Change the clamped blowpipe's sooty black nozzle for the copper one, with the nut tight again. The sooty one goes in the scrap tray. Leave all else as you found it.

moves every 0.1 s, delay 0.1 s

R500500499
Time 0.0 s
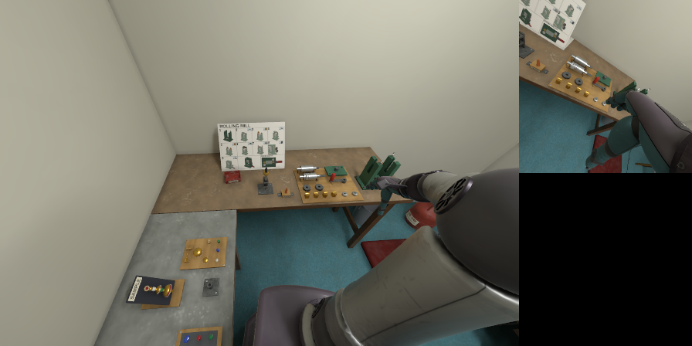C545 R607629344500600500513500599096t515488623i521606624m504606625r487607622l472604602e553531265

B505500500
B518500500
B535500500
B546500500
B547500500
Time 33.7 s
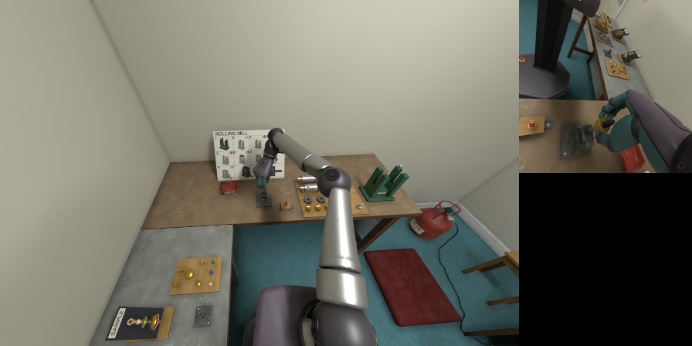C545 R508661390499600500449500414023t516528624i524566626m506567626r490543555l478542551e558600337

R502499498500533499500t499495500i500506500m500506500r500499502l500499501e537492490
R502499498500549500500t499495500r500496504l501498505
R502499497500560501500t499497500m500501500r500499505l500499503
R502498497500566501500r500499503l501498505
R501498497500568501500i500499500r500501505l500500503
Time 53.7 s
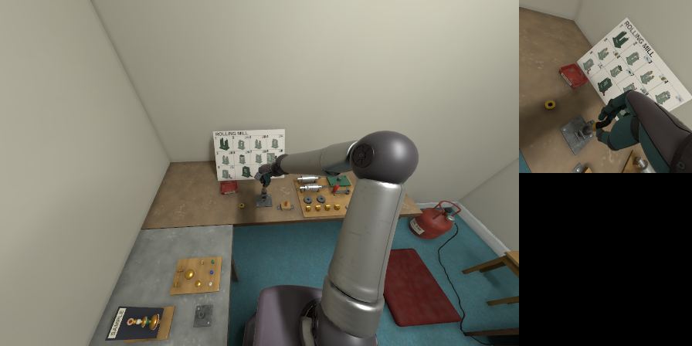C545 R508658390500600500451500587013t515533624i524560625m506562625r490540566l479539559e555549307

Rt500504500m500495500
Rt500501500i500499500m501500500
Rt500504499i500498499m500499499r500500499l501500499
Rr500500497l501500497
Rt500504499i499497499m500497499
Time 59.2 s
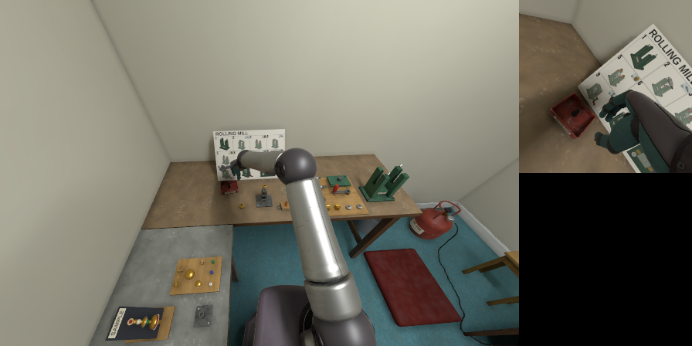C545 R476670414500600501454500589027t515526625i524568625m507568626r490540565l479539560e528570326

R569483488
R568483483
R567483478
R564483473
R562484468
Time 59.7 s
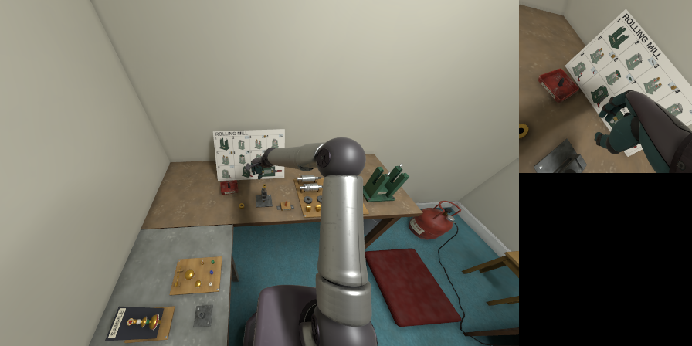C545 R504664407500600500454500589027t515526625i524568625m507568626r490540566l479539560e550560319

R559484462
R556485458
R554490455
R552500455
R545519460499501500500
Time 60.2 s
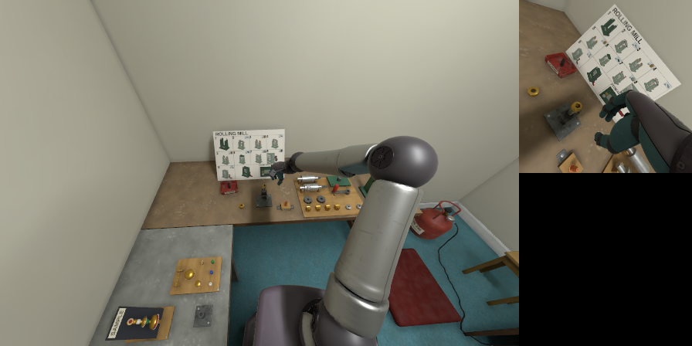C545 R527659390500600501454500589027t515526625i524568625m507568626r490540566l479539560e569551304

R536537467
R523554478
R514562487
R506561494
R502554497
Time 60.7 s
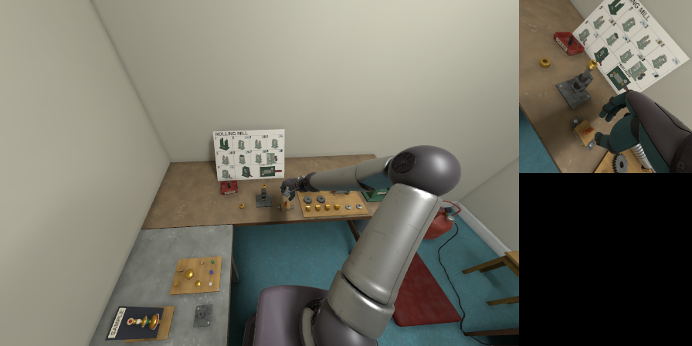C545 R537679381500600500454500589027t515526625i524568625m507568626r490540566l479539560e577559309

R500539499
R500525499
R500512499
hold
hold
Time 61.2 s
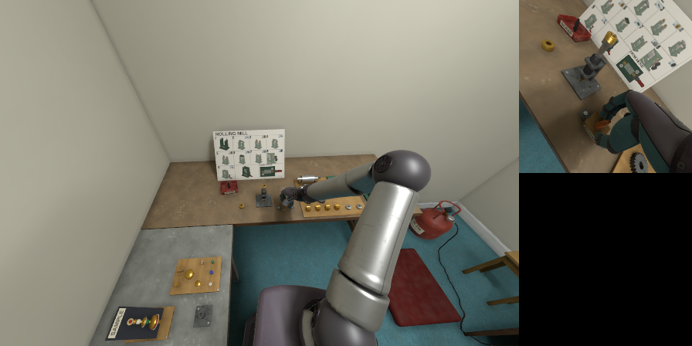C545 R537691381500600500454500589027t515526625i524568625m507568626r490540566l479539560e577566315

hold
hold
hold
hold
R499499499
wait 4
Rt500504499i500499500m500498499
Rt500508498i500497499m499496498r500500498l500500498
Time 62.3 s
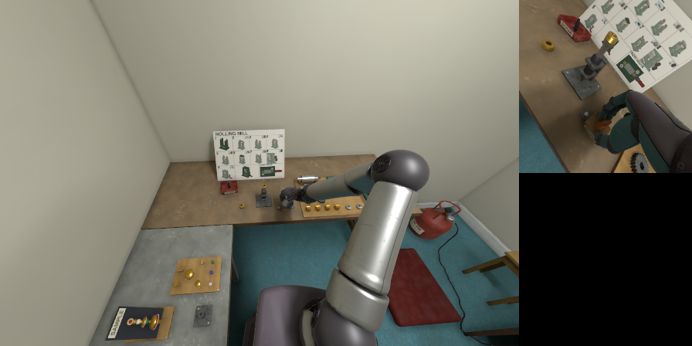C545 R537691381500600500454500589026t515526624i524567625m507567625r490540566l479539560e577566315

Rt500505500i500495500m500495500r500500501l500501500
R500499500r500500501l500500501
Rt500501501i500497501m500497501l500500501
Rt500503500i500496500m500495500
Rt500504500i500495500m500495500
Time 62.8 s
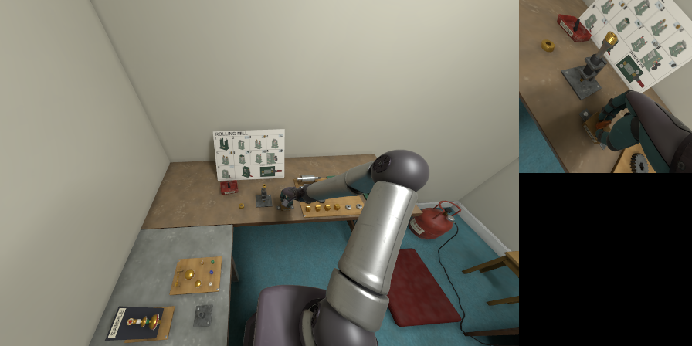C545 R537691381500600500454500589014t515532624i524562626m506561625r490540566l479539560e577566315

Rt500504500i500494500m500495500
Rt500504500
Rt500503499i500498499m500498499r500500499
Rt500504499i499499499m500498499r500500497l500500497
Rl501500497
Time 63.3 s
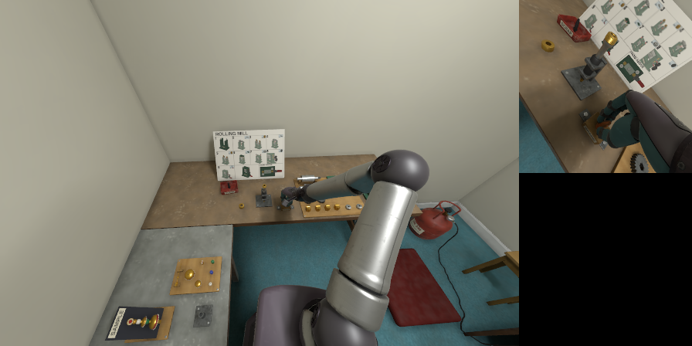C545 R537691381500600500454500589006t515536624i524557625m507557625r490540565l478539559e577566315

R500497499t500505499i500497500m500496499r500500497
R500494499r500500497l501501498
R500486499i500497499l500500498
R499476499r500501498l500500498
R494463500i499499499r500501498l500501498
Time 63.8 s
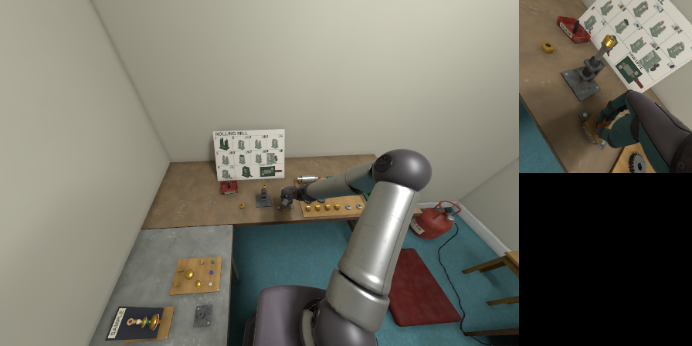C545 R536687381500600500454500589004t515536624i524555625m507556625r490540561l479539555e576563313

R487451502500499500500t500505498
R476444506
R467443509500498500500t500506498r499501499
R459446511l500500499
R454450512500498500500m499496498
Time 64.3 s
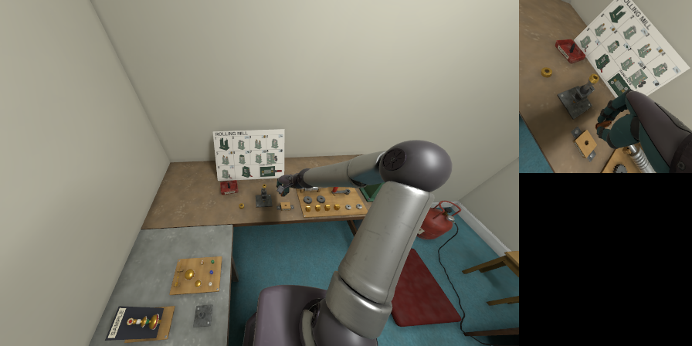C545 R527666384500600500453500588004t516537624i523556625m507556626r490542559l479541554e568551305

R453456512i500498499r500501499e469485494
R454463512e472490498
R462476510500499501500e477495502
R474492507r500500499e481500506
R486503503t500506498e488503507
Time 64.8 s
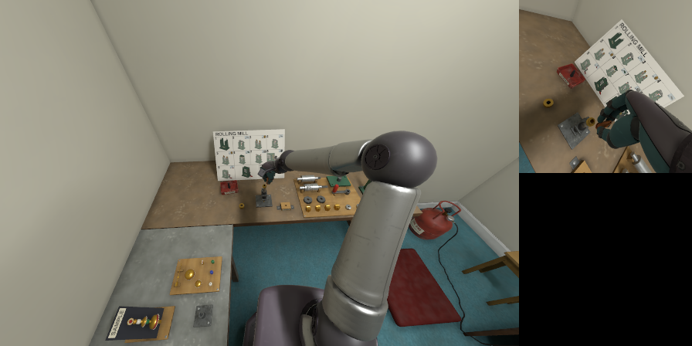C545 R509652389500600500452500587004t516537624i524556625m506556625r490542558l478541553e557547304

R495506500e495503506
Re499502503
hold
hold
hold
hold
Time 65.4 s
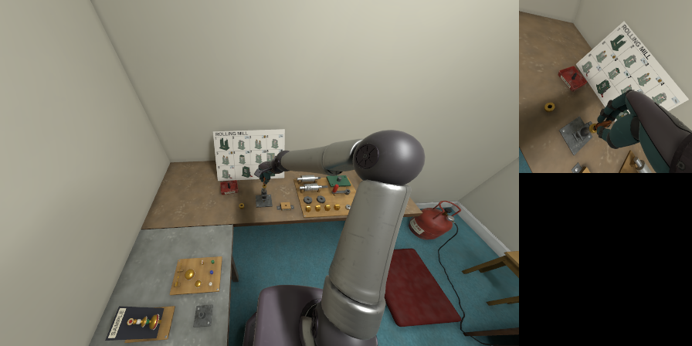C545 R508654390500600500451500587004t516537624i524556625m506556625r490542558l478541553e555548305

hold
hold
R502499499
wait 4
R499502498
R498505498
R498507498
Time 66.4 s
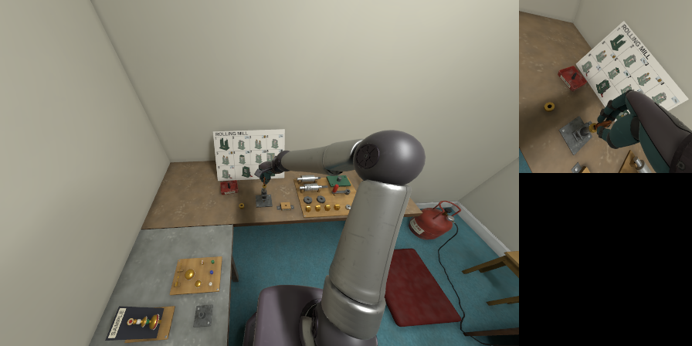C545 R508655390500600500451500587004t516537624i524556625m506556625r490542558l478541553e555548305

R500506498
R501506499
R501506499
R500506499
R500506498
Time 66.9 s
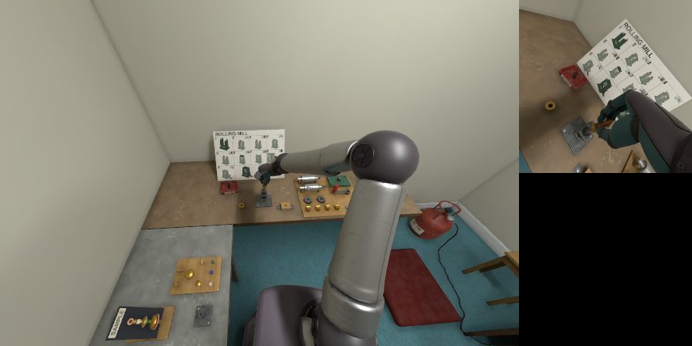C545 R507657390500600500452500587003t516537624i524556625m506556625r490542558l478541553e555549307

R500505498t499505499m500496498l500501499
hold
hold
hold
R500496498
R500492499
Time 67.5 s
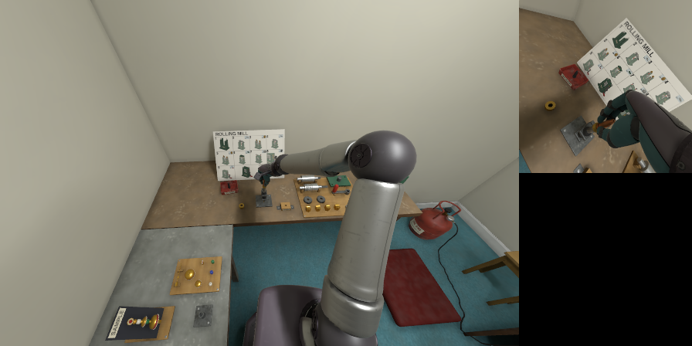C545 R507658390500600500451500587003t515537624i524555625m506556624r490542558l478542552e554549307

R500491499
Rt498504498i500500501m500497499l501499501
Rr500500501
hold
R501499499m500497499l500500501
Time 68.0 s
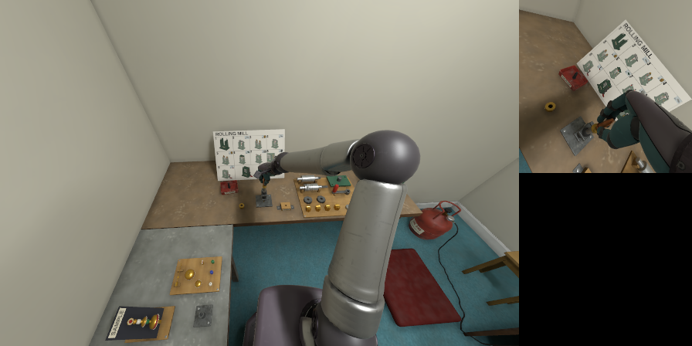C545 R507656390500600500451500587004t515537624i524556626m506556625r490542558l479541553e555548306

hold
R501501499
R501503500
R501505500
R501505500t501504499i499498499r500499501
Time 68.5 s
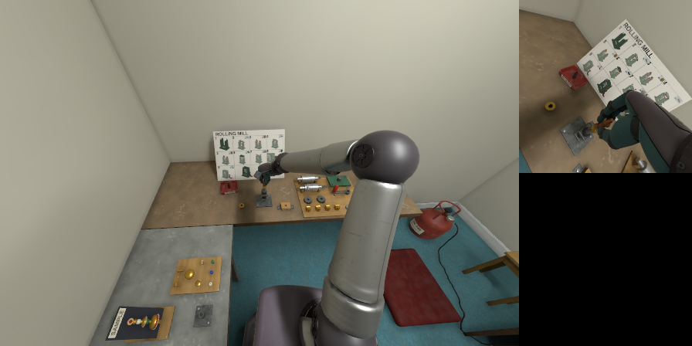C545 R507657390500600500451500587004t514537624i524556626m506556625r490542559l478541553e555549307

R501506499
R501506499
R501506498
R501506498
hold
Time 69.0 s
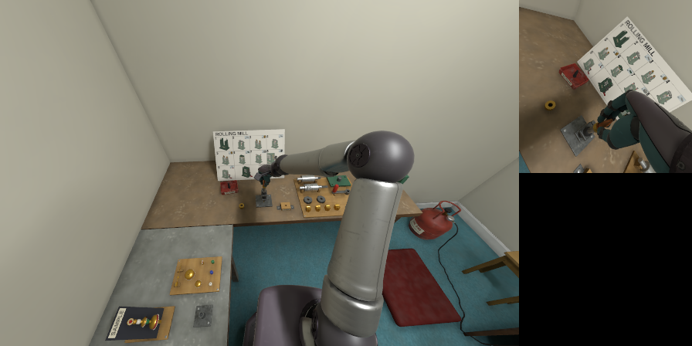C545 R507660390500600500451500587004t515536624i523556625m506555625r490541560l478541553e554550308

hold
R501502499t501506499
Rr500501499
Rt501507498i500498499
Rr500501498l500500499
R501499499
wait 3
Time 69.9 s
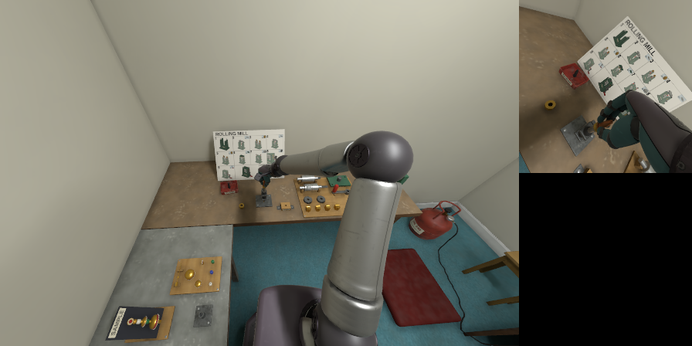C545 R507660390500600500451500587004t515537624i524556625m506555625r490542558l478541553e555550308

hold
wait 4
Rt500503500i500499500m500499500
Rt500499500i500501500m500501500
Rt500498500i500502500m500503500
Rt500496500i500505500m500505500
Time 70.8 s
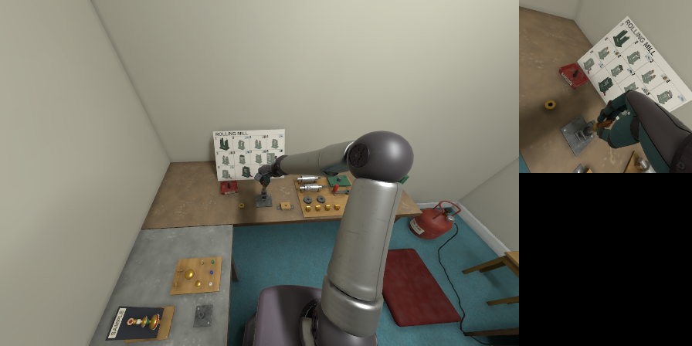C545 R507660390500600500451500587006t515535624i524557625m506556625r490542558l478541553e555550308

Rt500491500i500509500m500510500r500500502l500500502
Rt500493500m500510500r500498503l501498503
Rm500506500r500498504
Rr500499502l501498503
R501492499r500500502l500500502
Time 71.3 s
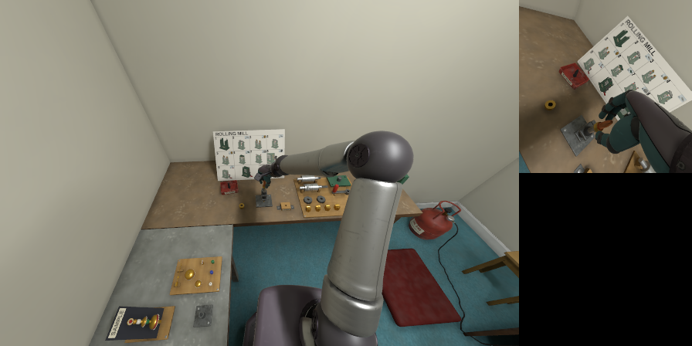C545 R507660390500600500451500587024t515528624i524566625m506567625r490541561l479539555e555550308

R501481498t500499500i500502500m500501500r500500502l500500502
R500470498t500492500i500508500m500508500r500500502l500500502
R498464497r500500502
R488473496500499500500r500500502l500500502
R476490493r500500502
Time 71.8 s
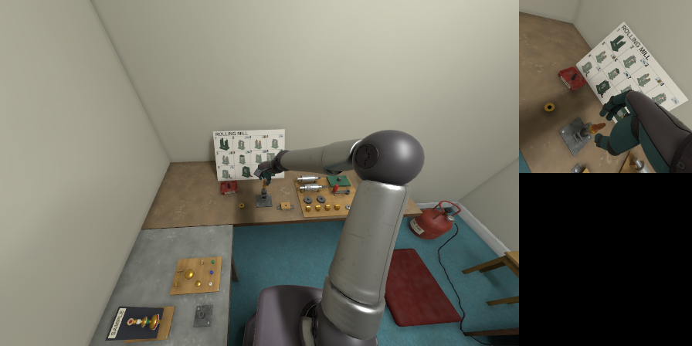C545 R507651390500600500451500587037t515521624i524573625m506574625r490541564l478538558e555546303

R462512490500497500500
R452528488500496500500
R449540487500495500500
R449547487500494500500
R455553488501494500500
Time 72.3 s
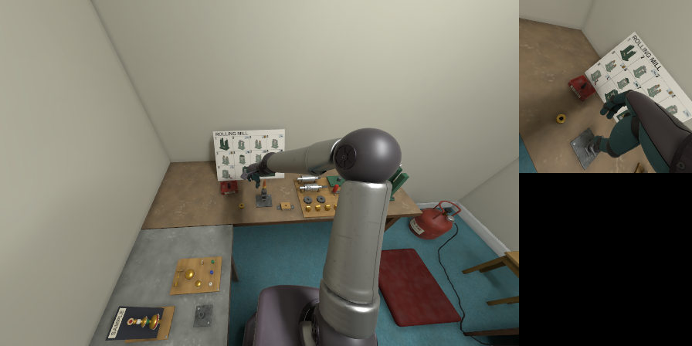C545 R490659386500600499447500585040t515520624i524574625m506575625r490541566l478538560e541549309

R463558489501494500500
R473559491501495500500
R483556494500496500500
R491545496500497500500
R497531498
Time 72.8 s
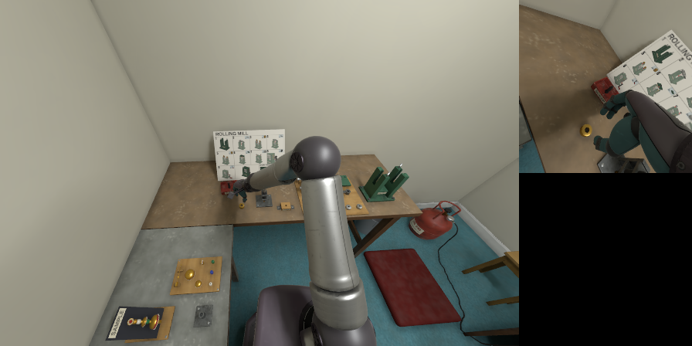C545 R477682383500600499441501581040t515520624i524574625m506575625r490541566l478538560e528562320

R499517498
hold
hold
hold
R501500499
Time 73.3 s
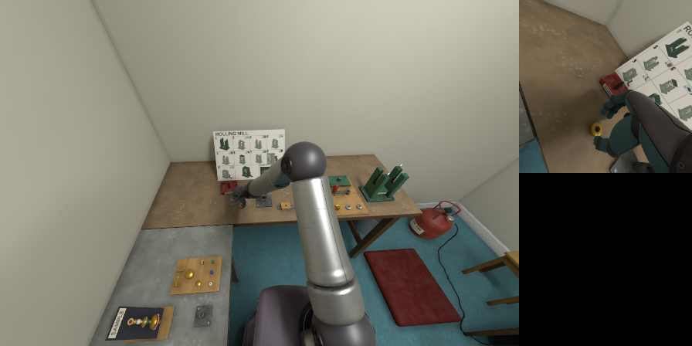C545 R476689382500600500440500580040t515520624i524574625m506575625r490541566l478538560e526565322

R503508500
R504516500t500503500i500497500m500497500
R504522500t501505500i500498500m500499500
R503522499t500502500i500498500m500497500
R501515499t500504500i500499500m500499500l501501500
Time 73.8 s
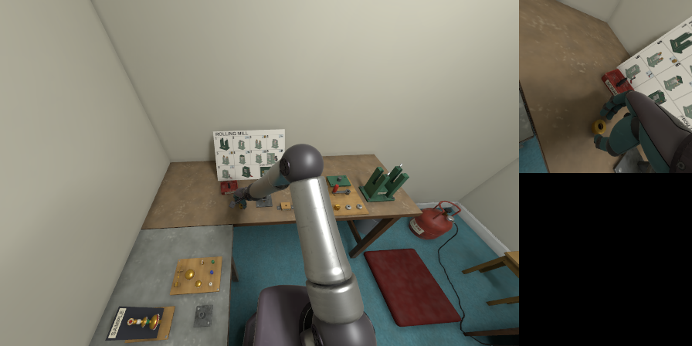C545 R477695383500600500440500580034t515523624i524572625m506573625r490541566l478538560e526569324

R501508499t500499500
Rt500504499i500498500
Rt500504500i500496500m500496500
Rt500503500i500496500
Rt500502501i500496501m500496501
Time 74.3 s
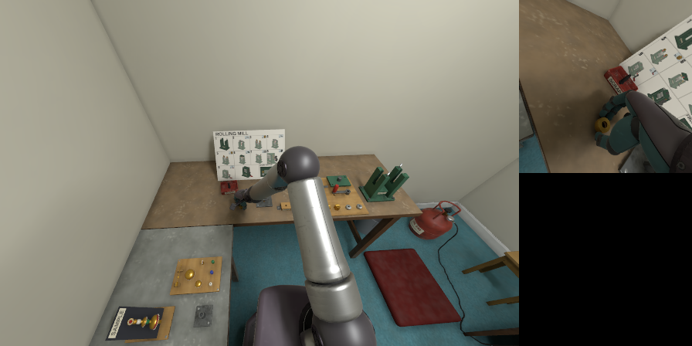C545 R477697383500600500440500580026t515527624i524568625m506569625r490541566l479539560e525571325

Rt500503500i500496500m500496500
Ri500495500m500496500
Rt500501500i500498500m500499500
Rt500506499i499497499m500498499l500500499
Rt501511497i499495498m500496498r500500497l500500497
Rt501514496i499493498m500495498
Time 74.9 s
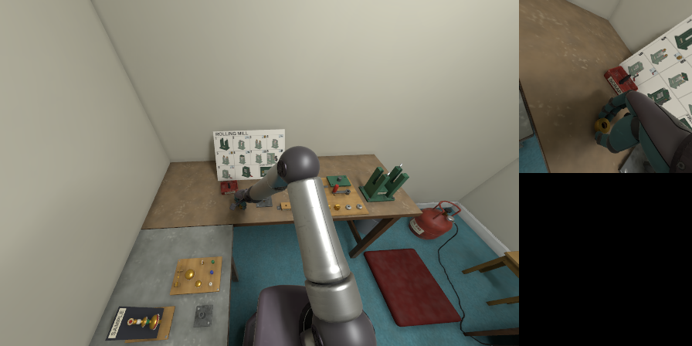C545 R477697383500600500440500580023t515528624i524565625m506567625r490541565l479539559e525571325

Rr500500497
Ri499493498m500494498r500500497l501500498
Rl501501498
Rr500500497l501501498
Rr500500497l500500498
hold
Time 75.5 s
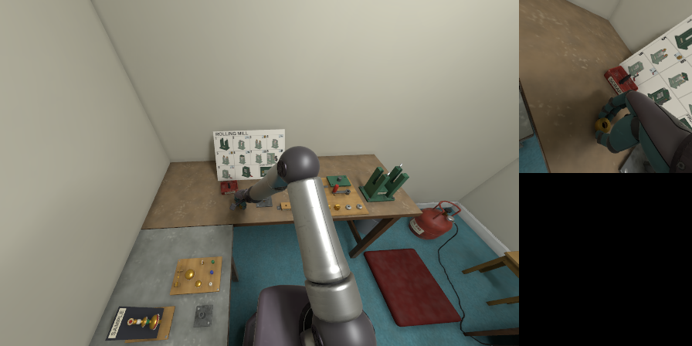C545 R477697383500600500440500580021t515529624i524564625m506567625r490541560l479540555e525571325

R501493499500499500500r500501497l500500498
R501481499500497500500
R502466499500490500500
R504452499500481500500r499501499l500501499
R509444501500470500500
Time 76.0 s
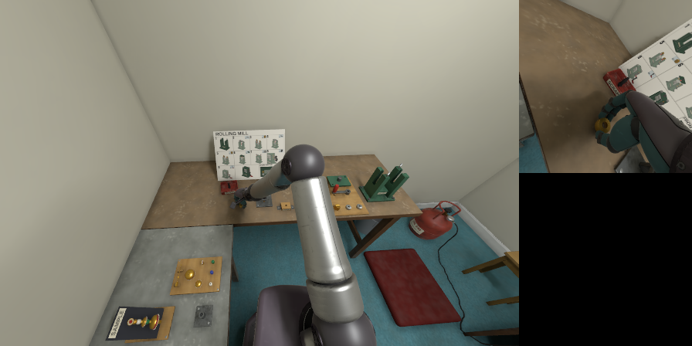C545 R477691382500600499435501576021t515529624i524564625m506567625r491541557l479540552e535567325

R514439504500462500500e608522506
R519437506501456501500e601537505
R524435507500449502500
R530435508500444502500
R536436509500440502500
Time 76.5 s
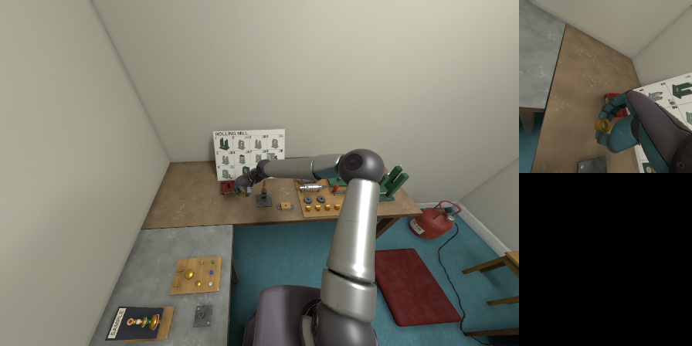C545 R483667384502600500404502528021t515529624i524564625m506567625r490542557l478541552e572579326

R539439509500438501500
R540441508499439501500
R539445507499442500500
R538456507498451500500
R535472506499460500500
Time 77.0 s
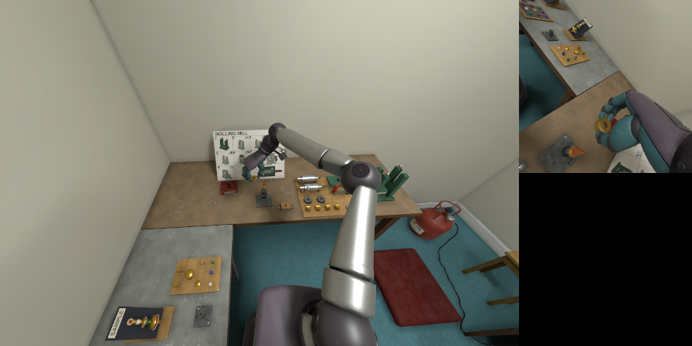C545 R498642388500600501416501446021t515529624i524564625m506567625r490542557l478541552e566588332

R528498505499468500500
R520519503499473500500
R512531501499479499500
R506529500499485499500
R502519499
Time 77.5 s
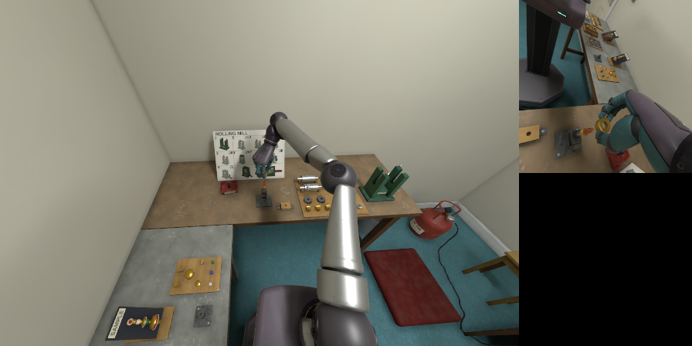C546 R508644390499600500445500416021t515529624i524564625m506567625r490542557l478541552e557594336

R501509498500496500500
hold
R501499498
hold
hold
R500504499
